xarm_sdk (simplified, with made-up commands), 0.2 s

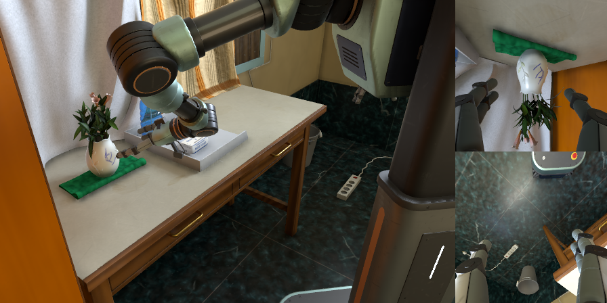R 544 -237 119, 0 0 -100, 0 100 0, 126, tips 0 -75 146, 12 74 147, -12 74 147. L 292 623 121, 36 83 -42, -92 40 0, 108, tips 0 63 145, 12 -62 147, -12 -62 147. Camera -599 475 588, 86 -12 -50, -13 -99 0
right.set_servo_cartesian([544.0, -236.7, 118.9, -179.9, -0.1, -180.0])
right.set_gripper_position(850)
right.move_thumb(0.0, -74.9, 145.6)
right.move_index(11.5, 73.6, 146.7)
right.move_middle(-11.5, 73.6, 146.7)
left.set_servo_cartesian([291.8, 622.9, 120.9, -179.3, 65.1, -112.8])
left.set_gripper_position(728)
left.move_thumb(0.0, 63.3, 145.2)
left.move_index(11.5, -61.7, 146.6)
left.move_middle(-11.5, -62.0, 146.7)

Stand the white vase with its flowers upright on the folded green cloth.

finish()
